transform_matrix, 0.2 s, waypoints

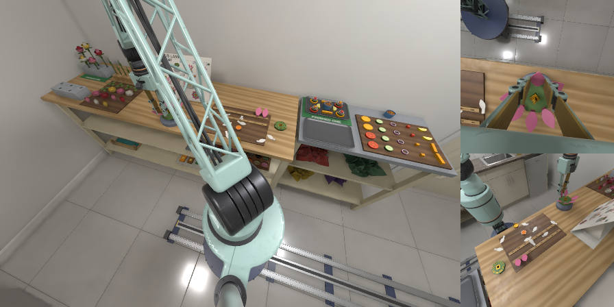R 649 -461 119, -4 2 -100, 100 0 -4, 37. Base. Camera 3 141 745, 18 -55 -81, -95 -31 0
matrix: 0.004 0.999 -0.041 0.649 1.000 -0.003 0.025 -0.461 0.024 -0.041 -0.999 0.119; gripper: 0.037
base: 0.000 0.000 0.000

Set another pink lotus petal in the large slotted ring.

matrix: 0.004 0.999 -0.041 0.648 1.000 -0.003 0.024 -0.461 0.024 -0.041 -0.999 0.114; gripper: 0.001
